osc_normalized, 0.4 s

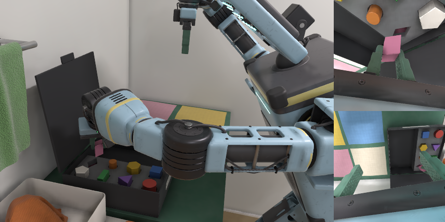R 405 -149 443, 0 0 -100, 0 100 0, 110. L 658 16 143, 15 -44 -89, 94 35 -1, 25. Base. Camera 423 823 629, 3 -92 -40, -100 -6 6

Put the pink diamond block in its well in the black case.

[0.000, 0.000, 0.000, 0.000, 0.000, 0.000, -1.00, 0.134, -0.038, -0.149, 0.000, 0.000, 0.000, 0.77, 0.000, 0.000, 0.000]
